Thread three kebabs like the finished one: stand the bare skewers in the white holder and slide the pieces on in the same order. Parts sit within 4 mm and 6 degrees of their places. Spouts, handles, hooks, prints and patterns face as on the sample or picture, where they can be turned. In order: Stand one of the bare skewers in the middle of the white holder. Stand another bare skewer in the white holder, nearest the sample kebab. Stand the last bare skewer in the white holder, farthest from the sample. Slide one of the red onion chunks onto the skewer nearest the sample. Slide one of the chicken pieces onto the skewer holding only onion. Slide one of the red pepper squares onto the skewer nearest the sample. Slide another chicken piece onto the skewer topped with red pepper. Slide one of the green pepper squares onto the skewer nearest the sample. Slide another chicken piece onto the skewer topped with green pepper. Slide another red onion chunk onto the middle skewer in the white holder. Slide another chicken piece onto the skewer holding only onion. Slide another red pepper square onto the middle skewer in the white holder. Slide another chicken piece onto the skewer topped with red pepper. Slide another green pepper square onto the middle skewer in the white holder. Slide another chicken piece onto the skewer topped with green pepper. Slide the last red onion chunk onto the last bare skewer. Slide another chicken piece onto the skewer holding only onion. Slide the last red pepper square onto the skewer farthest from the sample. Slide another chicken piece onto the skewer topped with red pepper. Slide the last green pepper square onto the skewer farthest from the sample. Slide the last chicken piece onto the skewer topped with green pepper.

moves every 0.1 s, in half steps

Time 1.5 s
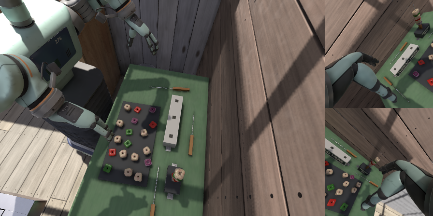C560 R459600290500600500594500465080t513490603i518589604m503590605e385575247 L485600372500600500406500535080t513510603i518411604m503410605e480565453

R498496501 L498498501
B500496502
B501485508
B503471515
B505459521
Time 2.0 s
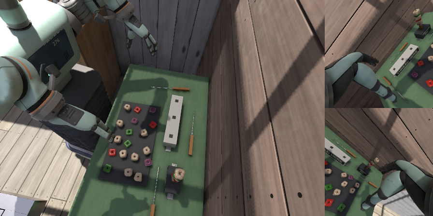C560 R460599286500600499595500469080t513490603i518589604m503590605e386575240 L484600369500600499405500532080t513510603i518411604m503410605e477565448

B506449525
R496502489 B506443529
L497496499 B506441531
B506443530
B506449526
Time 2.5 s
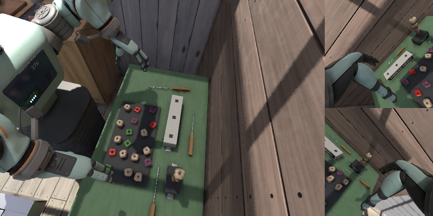C560 R462600262500600500598500479080t513490603i518589604m503590605e395575213 L477600347500600501402500521080t513510603i518411604m503410605e462565429

B505458521
B503470515
B501483509
hold
hold
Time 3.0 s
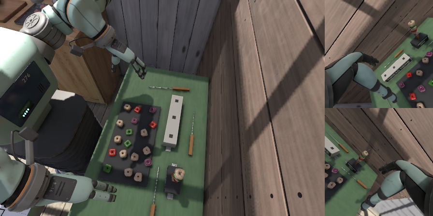C560 R464600255500600500599500483080t513490603i518589604m503590605e401575200 L476600341500600500401500517080t513510603i518411604m503410605e455565421

hold
hold
hold
hold
hold
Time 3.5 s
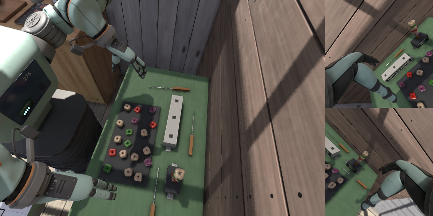C560 R464600255500600500599500483080t513490603i518589604m503590605e400575200 L476600341500600500401500517080t513510603i518411604m503410605e456565420

hold
hold
Lm500501500
Li498500500m500513500
Li497500500m500540488
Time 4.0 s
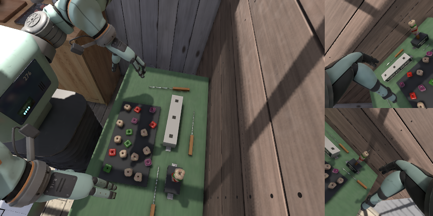C560 R464600256500600500599500483080t513490603i518589604m503590605e400575200 L476600341500600500401500517080t513510603i517411604m503419605e456565420

Li496500500m501546471
Li497500500m502535461
Lm502515470
Li499500500
Lm500501495
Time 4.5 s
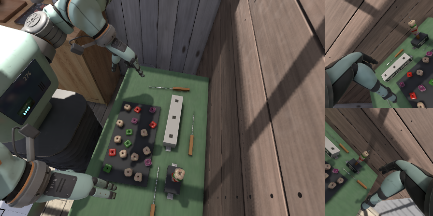C560 R464600256500600500599500483080t513490603i518589604m503590605e400575200 L476600341500600500401500517060t513510603i513411604m505463564e456565420

Lm500500498
L508508498498500501500t500495501i500505501m500500499
L524524493496500500500t500489501i500511501
L543544486491500501500t500488501i500511501
L559560481489500502500t500488500i500512500
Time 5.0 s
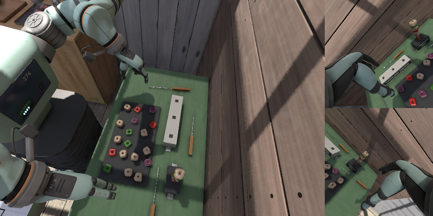C560 R464600256500600500599500483080t513490603i518589604m503590605e400575200 L483607339499600496401500517044t513499605i513423605m505463563e459570419

L566568479488500503500t500488500i500513500
L566570479487500501500t500488500i500512500
L566570479486500499500t500498500i500501500
L566572479486500499500t500492499i500507499m500500499
L568572478487500501500t500501500i500502500
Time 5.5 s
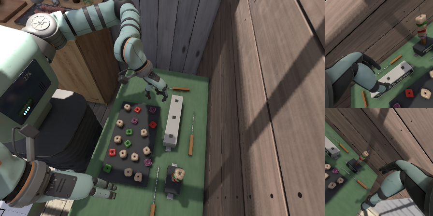C560 R464600256500600500599500483080t513490603i518589604m503590605e400575200 L502627332496599484401499517025t513487604i513436605m505463562e465590417

L568570478487500501500t500497500i500505500
L568570478486500499500i500501500
L568572478486500499500t501487498i501512498m500500499
L568572478487500501500t500498500i500501500m500500501
L567570476487500501500t500496500i500503500m500500501
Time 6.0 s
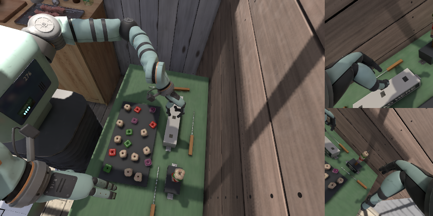C560 R464600256500600500599500483080t513490603i518589604m503590605e400575200 L521647325494596473402499518016t513481604i513442605m505463562e467607410

L567570476486500499500t499503501i499495501
L568572478486500499500
L568570478487498501500
L568570478488498500500
L560562480487500498500
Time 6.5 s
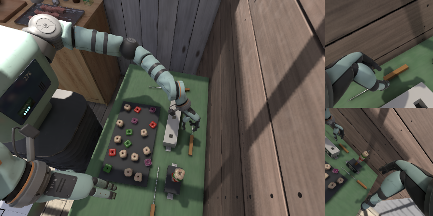C560 R464600256500600500599500483080t513490603i518589604m503590605e400575200 L540667318492592462402499518019t513483605i513439605m505463562e468620395

L546546484490500499500
L528528492495498499500
L511510498
hold
hold
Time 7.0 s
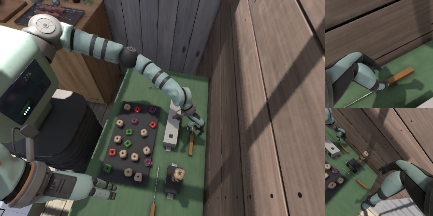C560 R464600256500600500599500483080t513490603i518589604m503590605e400575200 L546673317492591458402500518019t513483605i513439605m505463562e468623385

hold
hold
hold
L494492501
hold
hold
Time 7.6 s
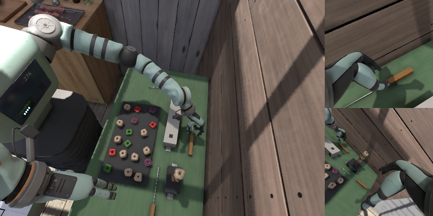C560 R464600256500600500599500483080t513490603i518589604m503590605e400575200 L545672317492591458402500517019t513483605i513439605m505463562e468623385

hold
L497514495500502500500
L497532490
L496538489500502500500
L495536491t500495500i500503500
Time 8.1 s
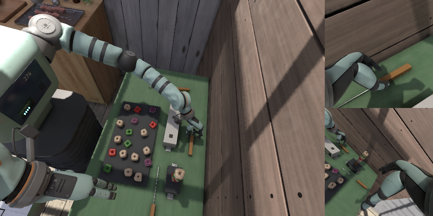C560 R464600255500600500599500483080t513490603i518589604m503590605e400575200 L545680314491591458402499519019t513483605i513439605m505463562e467625381

L495532496499502498500t500490500i500509500
L497524499t500488500i500512500
L497510502t500495499i500504499
L497500502t500499500i500502500
Lt500496499i501506499
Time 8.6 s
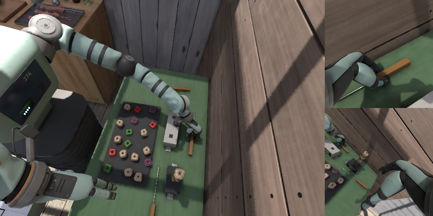C560 R464600256500600500599500483080t513490603i518589604m503590605e400575200 L545685314492590458402500520006t513474605i513447605m505463563e466628376

Lt501489497i502512497m500500498
Lt502483494i503517494m500500497
Lt502483494
Lm500500497
hold
Lm500500497
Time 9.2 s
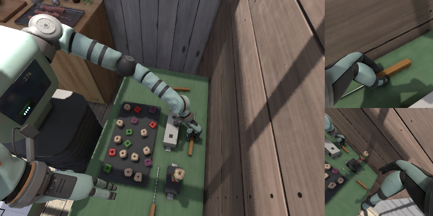C560 R464600256500600500599500483080t513490603i518589604m503590605e400575200 L545685314492590458402500520003t513472604i513449605m505463558e466628376

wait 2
Lm500500498
L495496503
L493496504
Li503516494m500500498
hold
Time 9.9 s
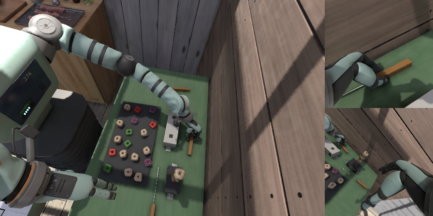C560 R464600256500600500599500483080t513490603i518589604m503590605e400575200 L545685314492590458402500520003t513472604i515449606m506463554e466628377

L497494502
hold
L496482500503500501500
L496462500508498498500
L494448501517498494500
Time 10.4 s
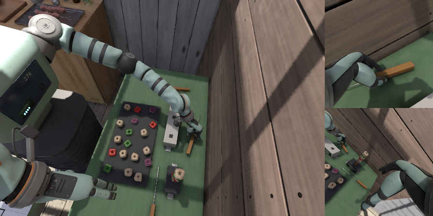C560 R464600255500600500599500483080t513490603i518589604m503590605e400575200 L545680314493592462402500519003t512472604i516449606m506463554e466626378

L492444502527498491500
L490446503533496489500t504485495i500517493m500499499
L488450507535494488500e512460497
L484452512535494488500e510462497
L480456514533496489500e507468496
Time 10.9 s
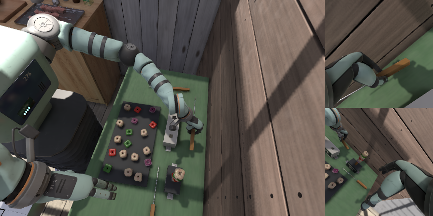C560 R464600255500600500599500483080t513490603i518589604m503590605e400575200 L543667316504600493401506516004t514472604i513449605m506462553e470616381

L478462518533496489500t502484494i503516494
L473466521536496490500
L471470525536496490500
L468472529534496491500
L466474532534494491500
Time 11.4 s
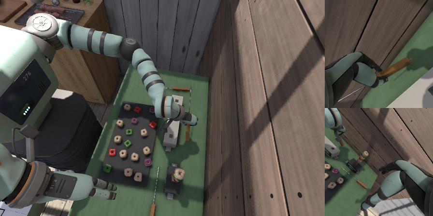C560 R464600255500600500599500483080t513490603i518589604m503590605e400575200 L536659324514596525402511514004t515472604i514449605m506462553e471610382

L466478532536494490500
L466478532536496490500
L466478532536496490500
L466478532535496488500e503490493
L466478532534494491500
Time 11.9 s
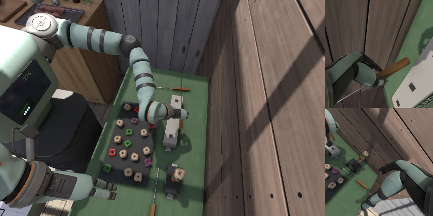C560 R464600255500600500599500483080t513490603i518589604m503590605e400575200 L527653333523580556403517515004t515472604i514449605m506462553e472608383

L467478534534494491500t500485495
L467480534536494490500
L469490530533494492500
L476504522523496495500
L485508514514498496500
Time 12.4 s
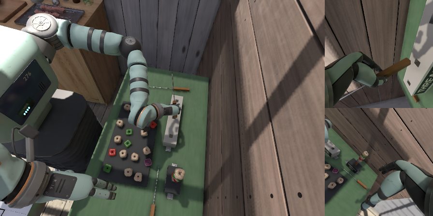C560 R464600255500600500599500483080t513490603i518589604m503590605e400575200 L520650340526560575403521516004t514472604i514449605m506462553e471609382

L492504507
L496500505
hold
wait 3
L498498501
hold
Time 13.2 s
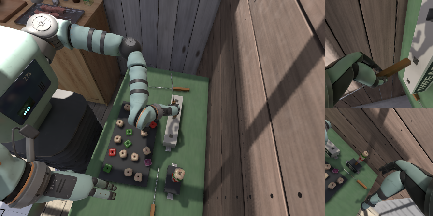C560 R464600255500600500599500483080t513490603i518589604m503590605e400575200 L520651341525559576404521516004t514472604i514449605m506462553e471610382

hold
L498506501499502503500
L498516501498504504500
L497514502
L496508505
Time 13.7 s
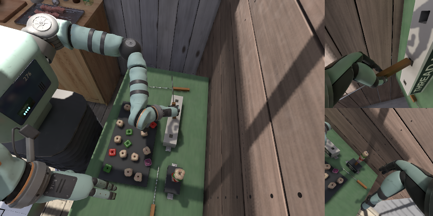C560 R464600255500600500599500483080t513490603i518589604m503590605e400575200 L520654341526560575403519518004t514472604i514449605m506462553e471611382

L494504509
L489500513
L494500509505500504500
L499504498510500508500
L506506487516500511500
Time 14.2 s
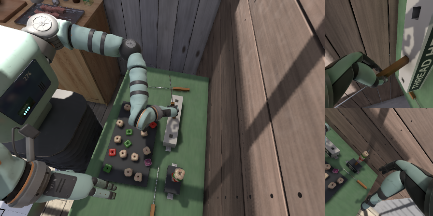C560 R464600256500600500599500483080t513490603i518589604m503590605e400575200 L520655342523557579403514518004t514472604i514449605m506462553e471612382

L510506482521500515500
L507502489515500510500
L501498497
hold
L496496505
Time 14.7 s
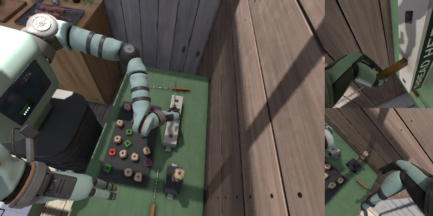C560 R464600255500600500599500483080t513490603i518589604m503590605e400575200 L521656339520551583402507519004t514472604i514449605m506462553e470612376

L497498502500500500500
L501502497505500504500
L505508492511500507500
L505514490512500509500
L505520490512502509500
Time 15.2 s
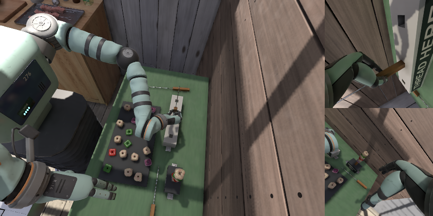C560 R464600255500600500599500483080t513490603i518589604m503590605e400575200 L523659337517546587402500520004t514472604i514449605m506462553e470613371

L501530495
L498536501
L498530504500500500500
L497518502
L497508502
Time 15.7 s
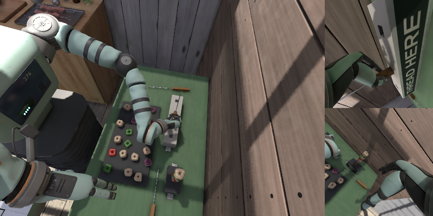C560 R464600256500600500599500483080t513490603i518589604m503590605e400575200 L523667337517544588402498520004t513472604i514449605m506462553e467618367

hold
hold
hold
L499498503
hold
hold
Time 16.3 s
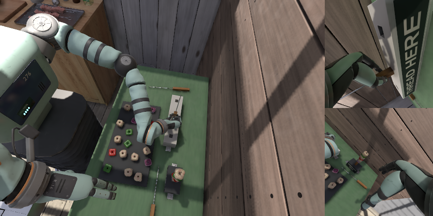C560 R464600255500600500599500483080t513490603i518589604m503590605e400575200 L523667337517544588402498520004t513472604i514449605m506462553e467618367

hold
Lt502487496i502514495
Lt501494498i501506498
Lt500501500i500499500
Lt500501500i500499500
Lt500502500i500498500
Lt500502500i500498500
Lt500504500i500496500
Lt501508500i500492500m500501504
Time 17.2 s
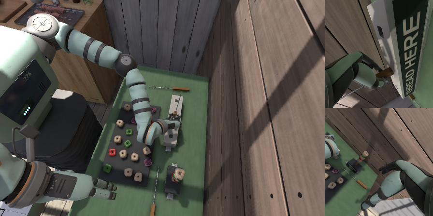C560 R464600255500600500599500483080t513490603i518589604m503590605e400575200 L523667337517544588402498520010t512476604i513445606m506462553e467618367

Lt500507500m500500505
Lm500500505
Lm500500505
Li499499500m500501504
Lm500501504
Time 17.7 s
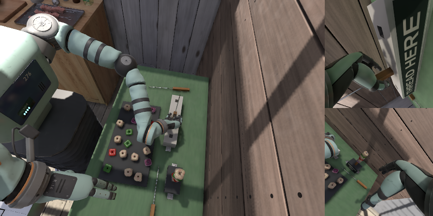C560 R464600255500600500599500483080t513490603i518589604m503590605e400575200 L523667337517544588402498520019t513483604i513439606m506463560e467618367

hold
hold
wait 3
Rm500497500
Ri498500500m500480498
Ri496500500m500457483
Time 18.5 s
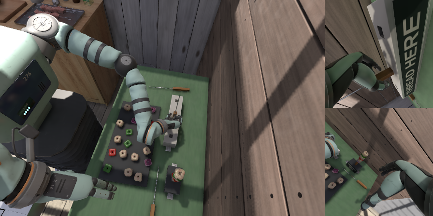C560 R464600255500600500599500483080t513490603i517589604m503576604e400575200 L523667337517544588402498520019t513483604i512438606m506464562e467618367

Ri496500500m502454463
Ri497500500m502471463
Rm502489478
hold
Rm500499495
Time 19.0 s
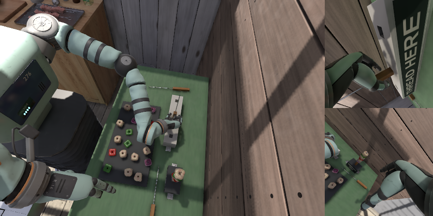C560 R464600255500600500599500483060t513490603i513589604m505536566e400575200 L523667337517544588402498520019t513483604i512438606m506464562e467618367

R499498503t500501500i500499500 L497496502
R514510496497500499500t500507501i500494501 L493484485
R534526487496500500500t500512501i500488501 L490468464
R547550481494498501500t500515501i500485501 L480452456494500501500
R555570479491498501500t500513500i500487500 L472442461488500503500
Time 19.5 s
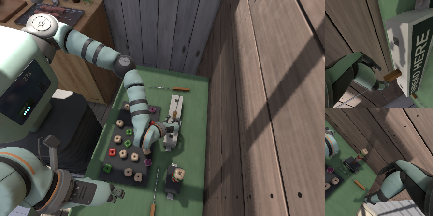C560 R473609252499600497599500484040t513503605i513574605m505537562e403578200 L520659329517547587402498520019t513483604i512438606m506464562e467616363

R558580479489500502500t500512500i500488500 L466448502480500505500
R556584480488500500500 L462460549470502509500e527476596
R553584484488498500500t500508500i500494500 L458468574464502510500
R552586485490498499500t500499500i500499500 L457470580465500512500
R548590483490498499500t500503500i500497500 L459470576465500512500
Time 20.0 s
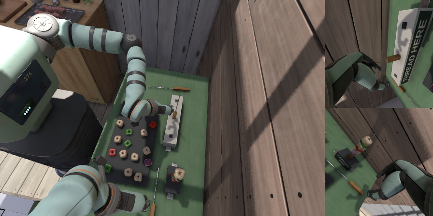C560 R488633246497599487599501485025t513513605i513564605m505536562e412589202 L510651341514571568403497524019t513483604i512438606m506464562e471609387

R542594481490498499500t500502500i500497500e533538515 L462472572465500512500
R536596483490500499500t501514498i501486498m500500498e531536516 L462474572465500512500
R532598488488500500500t500503500i500499500m500500501e533534520 L462474572465500512500
R527600491489498502500m500500501e531540521 L462474572465500512500
R521598492491498501500e530548522 L462474572464502510500
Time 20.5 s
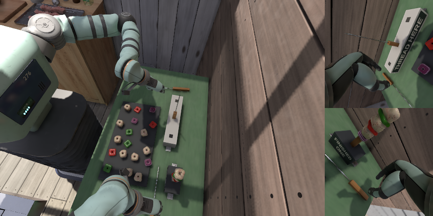C560 R498660242496597478599501486017t513519604i513560605m505536562e420599207 L499645359507591540404496527019t513483604i512438606m506464562e463606419

R513584494493498500500 L463476571464502510500
R508564498493498500500 L463476571465502512500
R502536499 L462476572465502512500
R498512501499500498500 L462476572464500510500
L462476572462502511500
